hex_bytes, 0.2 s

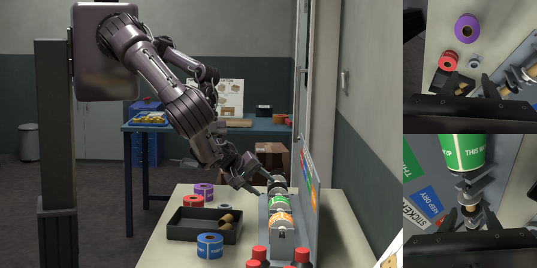R 193 497 1614, 71 59 39, -66 75 7, 52. L 36 449 1773, 9 94 -33, 97 -1 24, 48. Base. Camera 614, 0 20 98, 100 0 0

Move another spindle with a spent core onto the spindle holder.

7627FD8A47F58208038638047FB7FD80080080090B800800800
